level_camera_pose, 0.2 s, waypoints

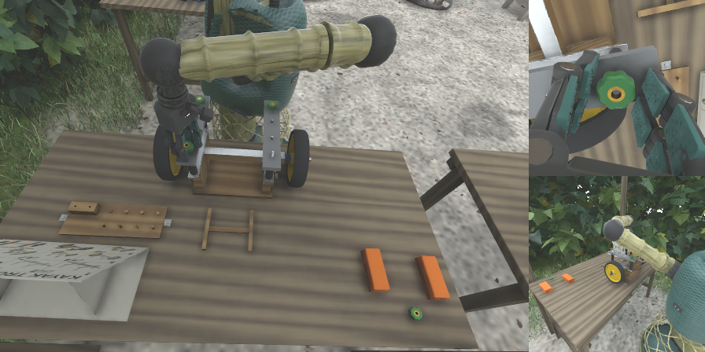R -169 509 445, -1 100 0, -48 0 -88, 44. Base. Camera 768, 6 82 57, 100 -8 0
R458627361499600500452500412044 B500500500

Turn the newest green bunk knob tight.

R458627361500600499496499400044
